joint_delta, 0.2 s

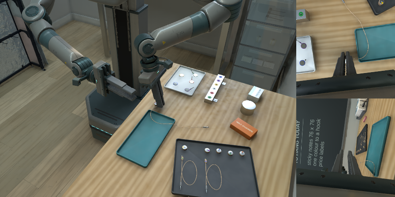R joints 65 -15 -100 59 64 15 96, 577 467 146, 17 99 0, 0 0 -100, 16. L joints 61 76 -81 118 63 -87 135, 452 522 23, 0 26 -96, 100 0 0, 5. Torso joints 710. Camera 1120 831 721, -65 -36 -67, -48 88 0

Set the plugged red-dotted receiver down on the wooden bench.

R500500500500500500500500 L494500496502495507506495
